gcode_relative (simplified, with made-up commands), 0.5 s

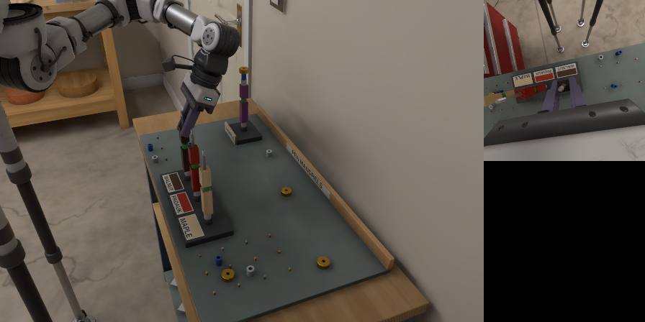R 548 -94 178, -44 -1 -90, -2 100 0, 19. Base. Camera 390 -927 685, 28 76 -58, 94 -34 0

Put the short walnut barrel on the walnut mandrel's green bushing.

G91 G1 X0.1 Y-0.2 Z-4.7 A0.0 B0.0 C0.0 S32.4
